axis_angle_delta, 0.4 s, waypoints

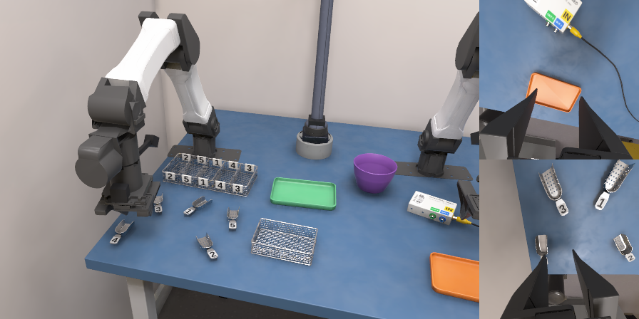R 413 -358 60, 0 0 -100, -10 100 0, 46. L 398 296 109, 0 -1 -100, 4 100 -1, 75. Camera 1067 -59 580, -86 -12 -50, -14 99 1

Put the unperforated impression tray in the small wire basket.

right position: 0.0 -2.7 -0.4; rotation: 0.05 0.00 -1.00 8.1
